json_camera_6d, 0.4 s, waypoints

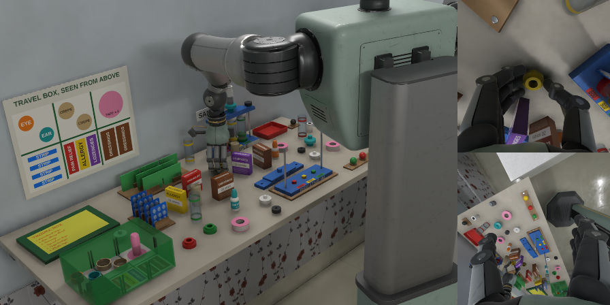R 446 -245 1750, 6 91 42, 38 37 -85, 126, tips 0 -75 145, 23 74 147, 0 74 147, -23 74 147. L -28 39 1894, 6 90 42, 17 -43 89, 33, tips 0 25 145, 23 -22 146, 0 -25 147, -23 -22 146. Base. Camera 1759, -6 -90 -42
{"right": {"position": [0.446, -0.245, 1.750], "rotation": [0.923, -0.207, 0.324, 0.381, 0.369, -0.848], "gripper": 0.126, "thumb": [0.000, -0.075, 0.145], "index": [0.023, 0.074, 0.147], "middle": [0.000, 0.074, 0.147], "ring": [-0.023, 0.074, 0.147]}, "left": {"position": [-0.028, 0.039, 1.894], "rotation": [-0.984, -0.013, 0.179, 0.167, -0.426, 0.889], "gripper": 0.033, "thumb": [0.000, 0.025, 0.145], "index": [0.023, -0.022, 0.146], "middle": [0.000, -0.025, 0.147], "ring": [-0.023, -0.022, 0.146]}, "base": [0.000, 0.000, 0.000]}

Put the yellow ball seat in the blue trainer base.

{"right": {"position": [0.446, -0.245, 1.750], "rotation": [0.923, -0.208, 0.324, 0.381, 0.369, -0.848], "gripper": 0.126, "thumb": [0.000, -0.075, 0.145], "index": [0.023, 0.074, 0.147], "middle": [0.000, 0.074, 0.147], "ring": [-0.023, 0.074, 0.147]}, "left": {"position": [-0.030, 0.021, 1.885], "rotation": [-0.984, -0.013, 0.179, 0.167, -0.427, 0.889], "gripper": 0.018, "thumb": [0.000, 0.018, 0.143], "index": [0.023, -0.019, 0.145], "middle": [0.000, -0.017, 0.145], "ring": [-0.023, -0.018, 0.145]}, "base": [0.000, 0.000, 0.000]}
